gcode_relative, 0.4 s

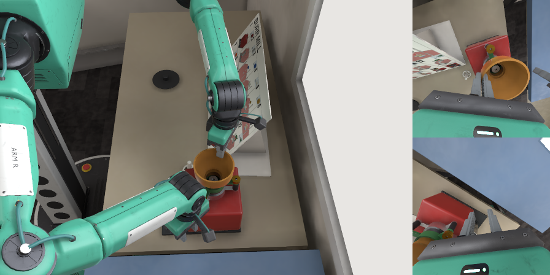R 427 -425 922, 0 0 -100, -72 -69 1, 30. L 523 -221 991, -5 -8 -100, -46 -88 9, 4. Base. Camera 457 -853 1887, 2 61 -79, 100 -3 0

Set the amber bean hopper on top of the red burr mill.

T2 G91 G1 X0.7 Y0.1 Z-6.4 A0.2 B0.0 C0.0 S21.9
